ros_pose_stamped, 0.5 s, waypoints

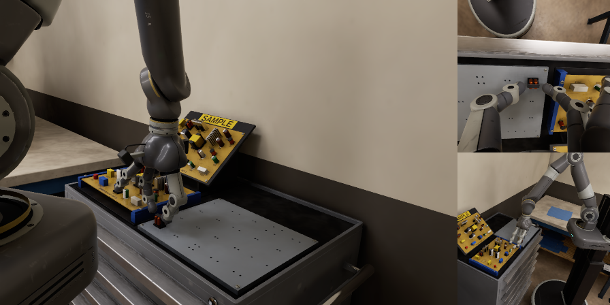R 497 1 43, 3 6 -100, 49 87 7, 32, tips 0 -29 175, 30 125 157, 0 27 178, -30 119 162. Base. Camera -177 -329 378, 93 25 -26, 27 -96 5
pose: {position: {x: 0.4969, y: 0.0005, z: 0.0430}, orientation: {x: 0.252, y: 0.967, z: 0.033, w: 0.007}}
gripper: {position: 0.0323}
thumb: {thumb_x: 0.0000, thumb_y: -0.0287, thumb_z: 0.1755}
index: {index_x: 0.0303, index_y: 0.1246, index_z: 0.1569}
middle: {middle_x: 0.0000, middle_y: 0.0269, middle_z: 0.1779}
ring: {ring_x: -0.0303, ring_y: 0.1188, ring_z: 0.1621}
base: {forward: 0.0000, left: 0.0000, turn_left: 0.000}

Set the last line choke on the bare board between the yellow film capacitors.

pose: {position: {x: 0.4965, y: 0.0006, z: 0.0313}, orientation: {x: 0.251, y: 0.967, z: 0.033, w: 0.008}}
gripper: {position: 0.0325}
thumb: {thumb_x: 0.0000, thumb_y: -0.0289, thumb_z: 0.1754}
index: {index_x: 0.0303, index_y: 0.1247, index_z: 0.1568}
middle: {middle_x: 0.0000, middle_y: 0.0267, middle_z: 0.1778}
ring: {ring_x: -0.0303, ring_y: 0.1244, ring_z: 0.1565}
